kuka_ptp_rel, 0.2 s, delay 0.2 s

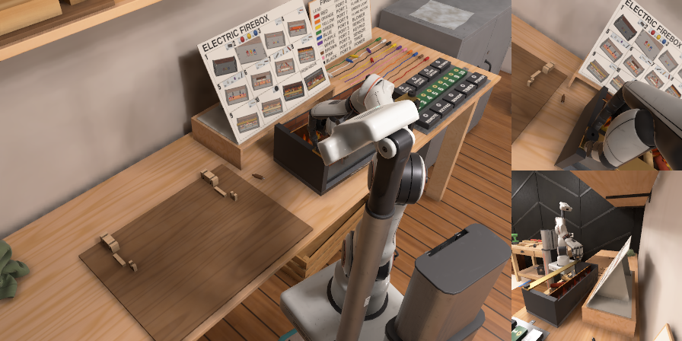R joints 39 -18 124 19 63 -80, 450 -158 198, 2 4 -100, 99 14 2, 11, tips 20 44 177, 22 90 178, 9 64 99, -14 58 89, -31 57 80. Torso joints 411. Base. Camera -438 662 1199, 61 -40 -68, -54 -84 0

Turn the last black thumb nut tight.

GRIP(13.7)
SET_thumb({thumb_x -13.3, thumb_y 4.5, thumb_z 0.0})
SET_index({index_x 13.1, index_y -4.6, index_z -0.1})
